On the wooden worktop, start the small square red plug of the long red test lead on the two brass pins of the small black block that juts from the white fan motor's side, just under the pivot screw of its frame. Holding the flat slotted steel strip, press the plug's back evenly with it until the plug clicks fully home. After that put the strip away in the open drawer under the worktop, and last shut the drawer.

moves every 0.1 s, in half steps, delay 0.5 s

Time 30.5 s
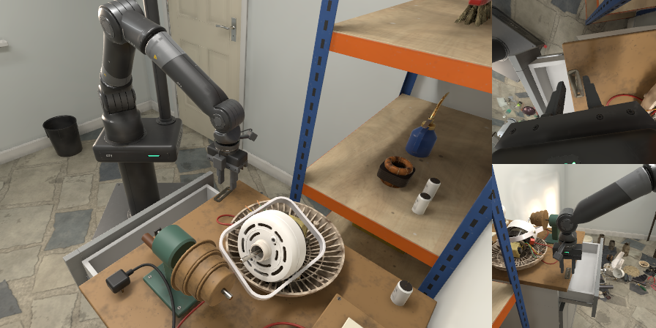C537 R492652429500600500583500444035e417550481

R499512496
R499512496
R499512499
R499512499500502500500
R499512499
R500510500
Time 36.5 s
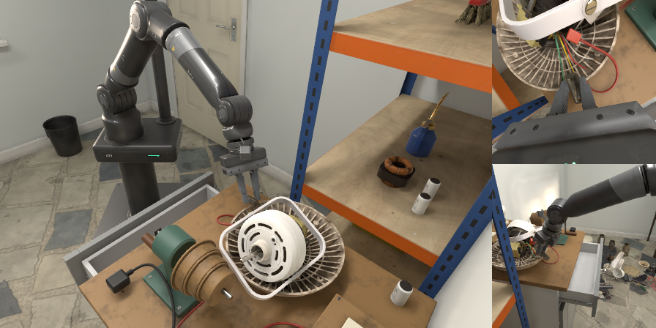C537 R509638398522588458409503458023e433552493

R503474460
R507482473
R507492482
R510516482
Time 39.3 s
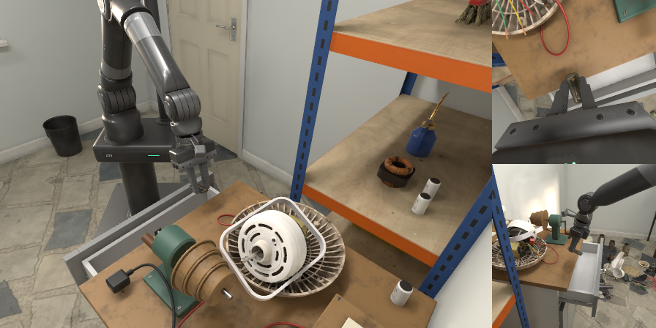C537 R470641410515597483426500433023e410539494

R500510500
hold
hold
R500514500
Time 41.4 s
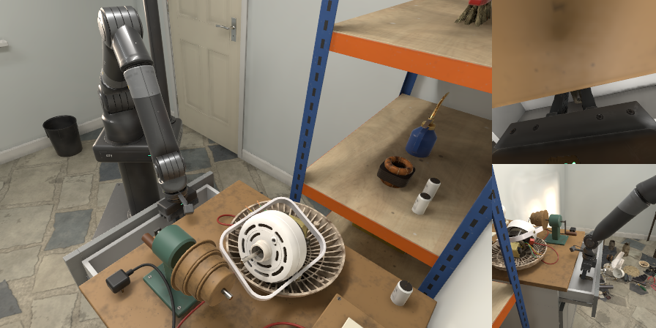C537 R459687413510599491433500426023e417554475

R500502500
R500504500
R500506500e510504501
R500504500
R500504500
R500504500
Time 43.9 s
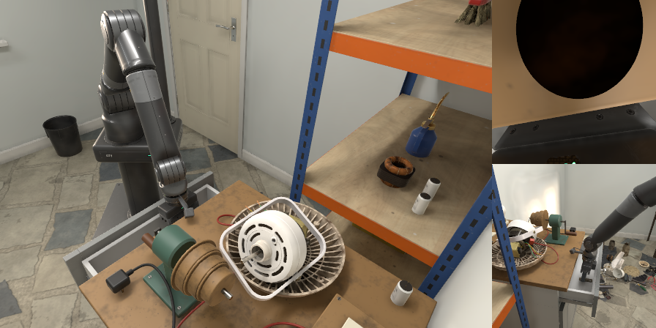C537 R459689413510599491433500426034e419555475

R497408503
R493392504
R487394510
R468412530497500497500
R445438550493500493500
R427470565491500492500
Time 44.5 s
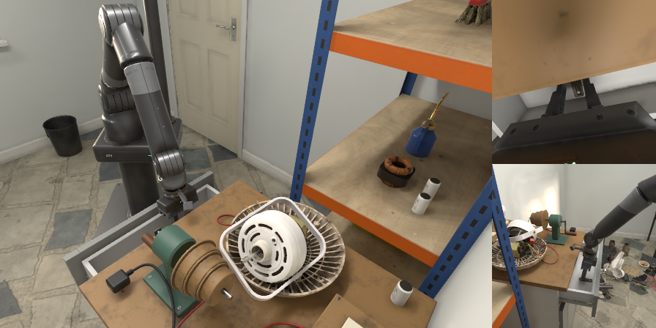C537 R459676413511599491433500426034e415548481

R425496570490500490500
R437536558491500489500
R452568543491500489500
R473592521491500492500
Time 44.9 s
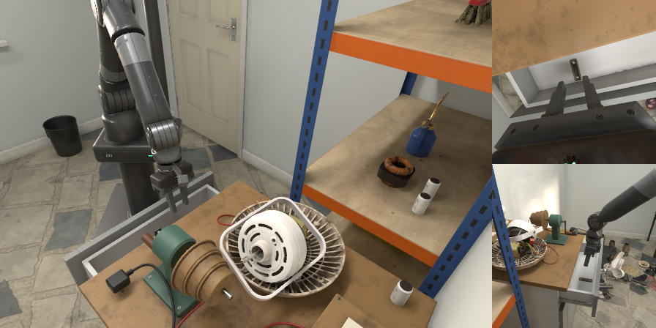C537 R453658419513598488433500426034e405538494

R492594509491500492500
R501578499494500494500
R503554497496500496500
R508532494
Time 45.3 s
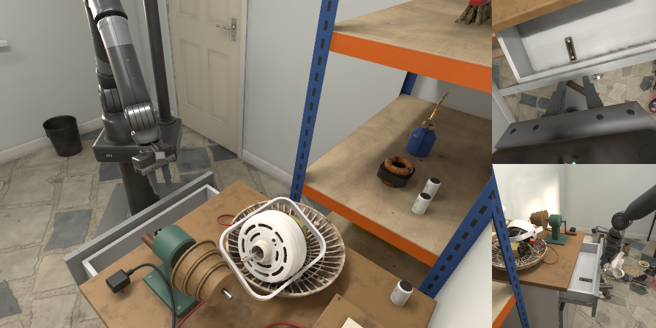C537 R441661429519597483433500426034e395533501

R508520491
R508508494
R503502497
hold
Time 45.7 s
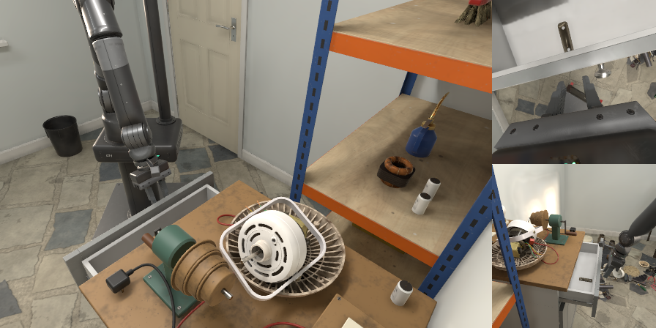C537 R439679431525594477433500426034e395538488

hold
hold
R503500497
R506500494
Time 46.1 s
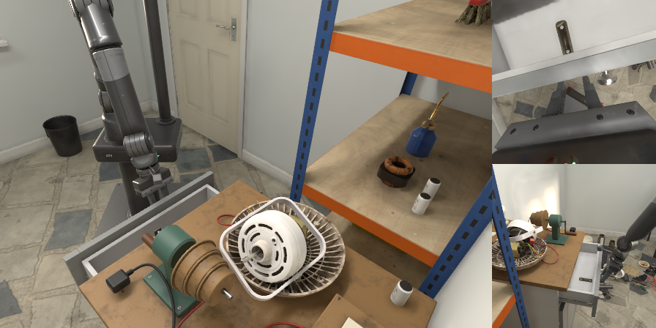C537 R440682430525594477433500425034e396540485

R507500493
R507498493
R506498494
R508500494
R511498491497500497500
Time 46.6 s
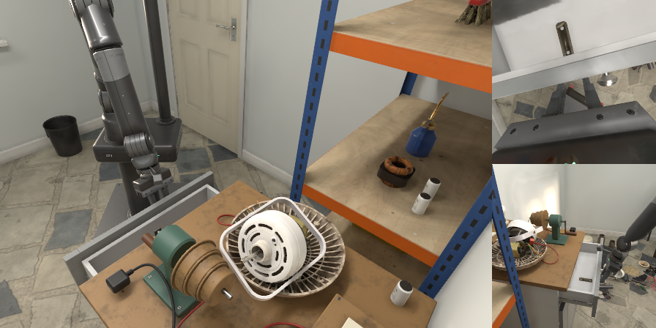C537 R441682429525594477433500426034e396540485

R514498489496500496500
R518500484494500494500
R523500480493500490500
R528500474490500487500
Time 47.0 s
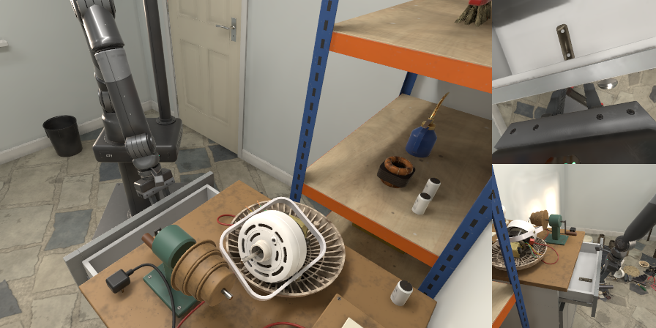C537 R442682428525594477433500426034e398541484

R532500470489500486500
R541498462484500485500
R545498457483500483500
R551498455482500479500
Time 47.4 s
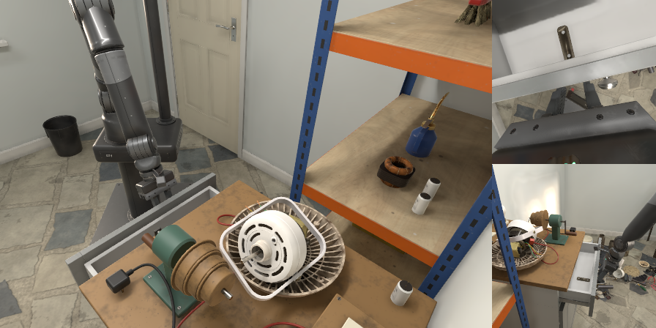C537 R445682426528592474433500425034e396542482

R552498453482500479500
R549498456482500479500e460548441
R546498459483500483500e469546446
R538498464490500487500e483536460
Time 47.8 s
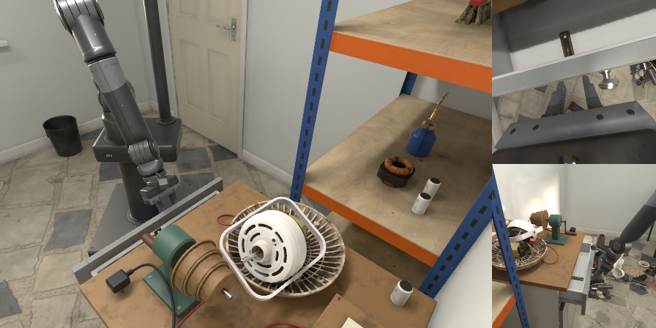C537 R453682419538586466433500425034e390546473

R531498472494500494500
R524498479497500497500
R517500486
hold
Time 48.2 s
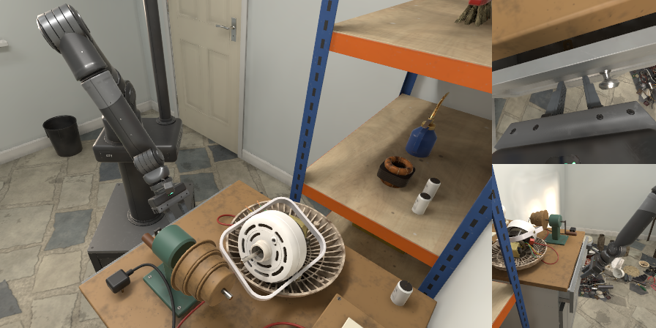C537 R463682410549575455433500426034e383555461

hold
hold
R500500500
hold
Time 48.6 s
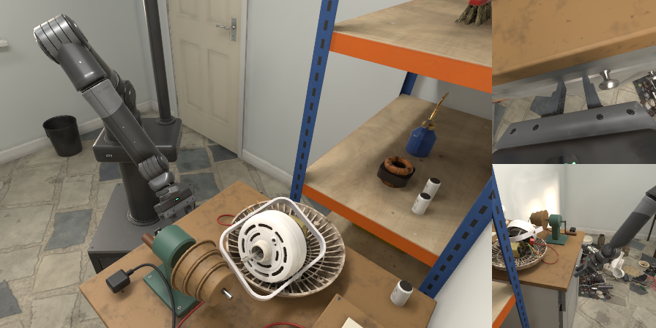C537 R468682405551572453433499426034e384558458

R501500499
R503500497
R504500496
R504500496
R504500496
R506500494
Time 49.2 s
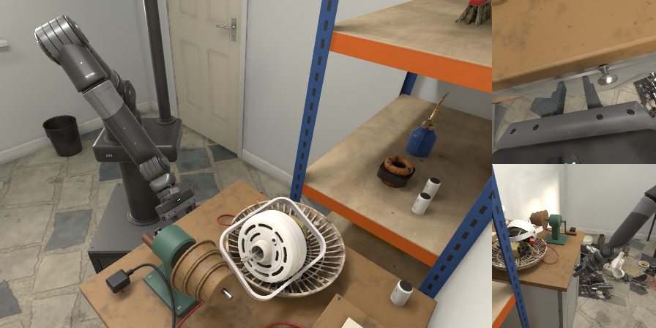C537 R468682405551572453433500426034e385559458

R506498494
R506498494
R506498494
R500500500
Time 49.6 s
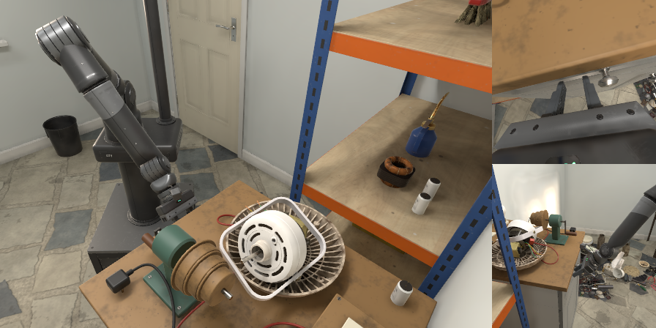C537 R469682404551572453433500426034e385559458

hold
hold
hold
R500498500
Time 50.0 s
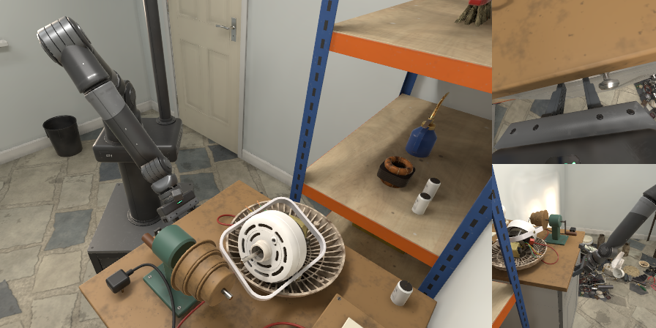C537 R470682403551572454433500426034e386559458

hold
R497498503
R487496513
R475490523
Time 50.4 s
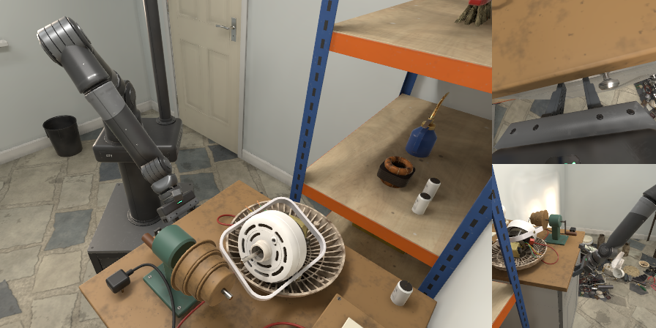C537 R470682403551572454433500426034e386559458

R465480533
R459470536
R461456537
R463450534
R470458527
R480472517
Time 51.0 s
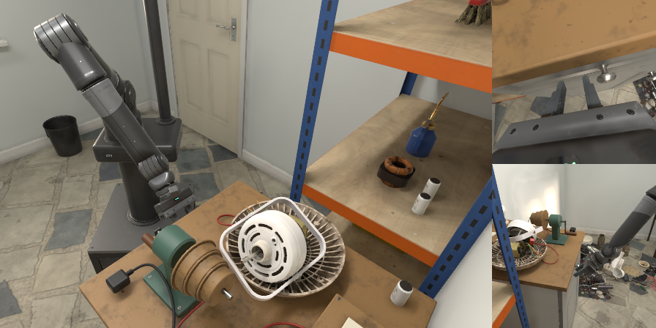C537 R466680407551572453433500426034e382556460

R490486507
hold
hold
hold
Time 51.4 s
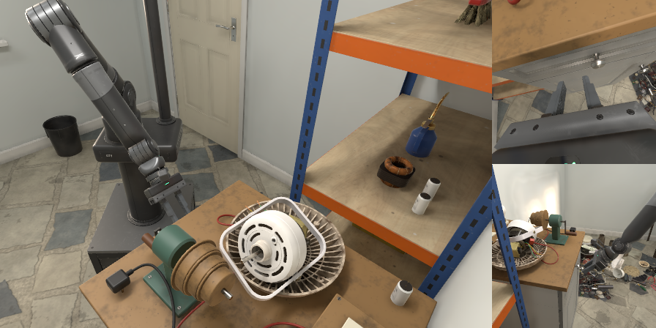C537 R457671414551572453433500426034e376548470

hold
hold
hold
hold
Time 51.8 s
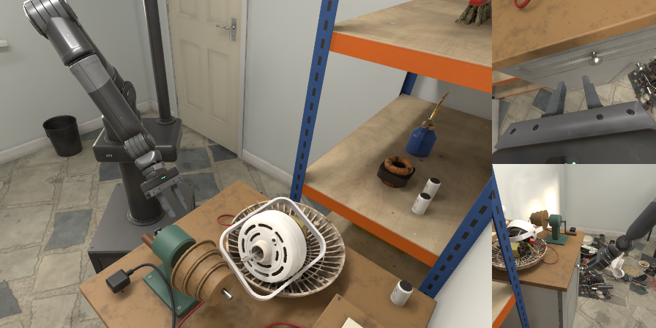C537 R457670415551572453433500426034e374546472

hold
hold
hold
hold
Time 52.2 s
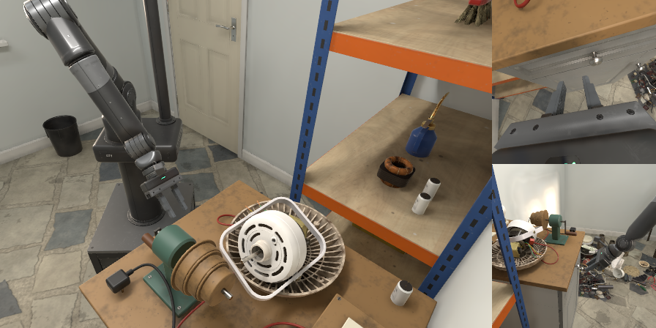C537 R457670415551572453433500426034e374546472

hold
hold
hold
hold
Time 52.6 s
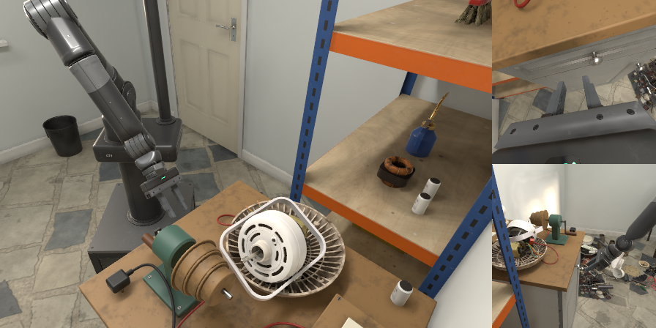C537 R457670415551572453433500426034e374546472

done
